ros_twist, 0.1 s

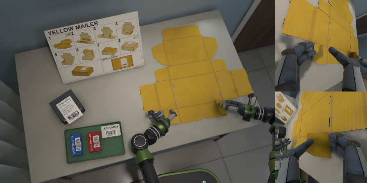R 490 -174 837, 53 60 -59, 16 -76 -63, 39, tips 0 -29 146, 12 28 147, -12 27 147. L 479 122 856, 62 -39 -68, 6 -84 54, 36, tips 0 29 145, 12 -28 147, -12 -21 145. Base. Camera 158 316 2144, 33 -6 -94, -14 -99 1

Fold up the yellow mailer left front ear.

right_twist: {linear: {x: 0.000, y: 0.000, z: 0.000}, angular: {x: 0.00, y: 0.00, z: 0.00}}
right_gripper: {position: 0.042}
right_thumb: {thumb_x: 0.000, thumb_y: 0.000, thumb_z: 0.000}
right_index: {index_x: 0.000, index_y: 0.000, index_z: 0.000}
right_middle: {middle_x: 0.000, middle_y: 0.000, middle_z: 0.000}
left_twist: {linear: {x: 0.008, y: -0.058, z: -0.040}, angular: {x: -0.06, y: -0.08, z: -0.09}}
left_gripper: {position: 0.039}
left_thumb: {thumb_x: 0.000, thumb_y: 0.000, thumb_z: 0.000}
left_index: {index_x: 0.000, index_y: 0.000, index_z: 0.000}
left_middle: {middle_x: 0.000, middle_y: 0.000, middle_z: 0.000}
cmd_vel: {linear: {x: 0.000, y: 0.000}, angular: {z: 0.00}}
